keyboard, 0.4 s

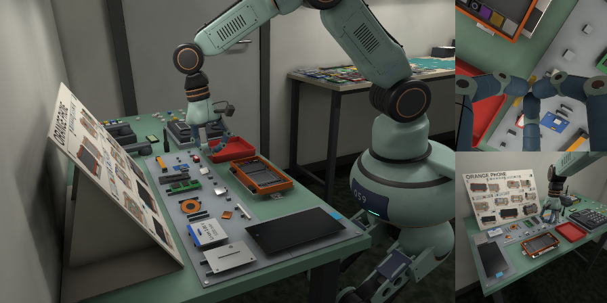R -54 347 828, 17 98 -7, -91 13 -40, 5, tips 0 -11 132, 8 5 131, -8 5 131. Base. Camera 394, -2 38 92, 100 4 0

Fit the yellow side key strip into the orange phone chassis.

> d80 f1 s40 k5 l2 x3
